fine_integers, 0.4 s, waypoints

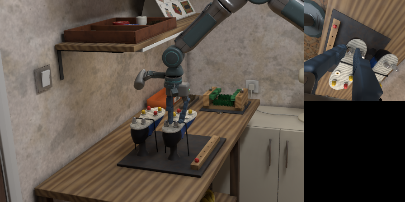R 667 -47 997, 5 -1 -100, 99 -12 5, 23. Camera 476 1542 1557, 16 -94 -29, -99 -15 -5
66671,-4734,99730,23201,20555,504,2285

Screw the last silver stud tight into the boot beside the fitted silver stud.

66406,-3964,99743,12496,28567,880,2285
